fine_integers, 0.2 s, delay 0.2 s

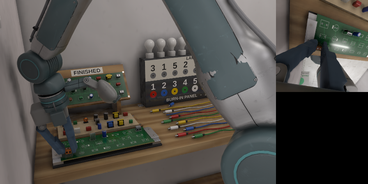R 504 117 40, 3 -19 -98, -36 -92 17, 15. Base. Camera -98 347 398, 75 -58 -32, -62 -78 -3
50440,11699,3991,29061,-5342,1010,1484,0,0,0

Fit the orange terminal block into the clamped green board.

50378,11612,3409,29074,-5224,1135,900,-17,-2,-1
